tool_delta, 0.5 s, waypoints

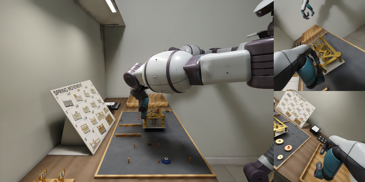R 186 146 1317, 0 100 0, -100 0 -7, 18, tips 24 31 133, 26 85 135, 9 54 93. L 27 270 806, 0 100 0, -8 0 -100, 6, tips 27 -39 132, 30 -77 135, 9 -56 78. Base. Camera 357, 0 16 99, 100 3 0

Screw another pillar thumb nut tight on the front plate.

R500500499500500500501t500500500i499501500m500500500 L502500501500500516494t501482492i501519489m500500500 B500500500
